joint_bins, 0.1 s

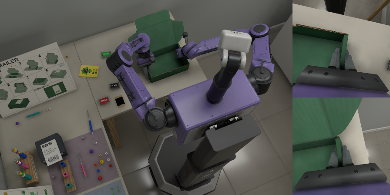R joints 78 40 76 113 -119 -82 -69, 510 -105 829, 55 1 -84, 1 -100 0, 14. L joints 104 13 39 78 -10 -87 61, 435 118 827, -53 0 -85, -1 100 0, 14. Torso joints 748. Base. Camera -304 433 2321, 37 -15 -91, -37 -93 0

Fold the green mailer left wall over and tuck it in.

128 128 128 128 128 128 128 25 128 128 128 128 128 128 128 27 128 128 128 128
